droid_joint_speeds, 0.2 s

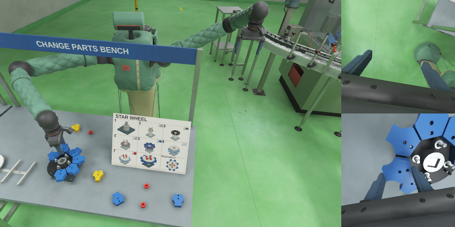R joints 100 44 -101 92 -83 85 -60, 852 -245 111, 0 0 -100, 96 29 0, 57. L joints 35 119 -11 98 119 -112 2, 418 739 514, 0 0 -100, 0 -100 0, 110. Torso joints 582. Base. Camera 1503 354 970, -75 -2 -66, -5 100 3

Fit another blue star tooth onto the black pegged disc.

[-0.04, 0.02, 0.04, -0.04, 0.09, -0.03, -0.06, 0.57, -0.01, 0.00, 0.00, 0.00, 0.00, 0.00, 0.00, 0.00, 0.000, 0.000, 0.000, 0.00]
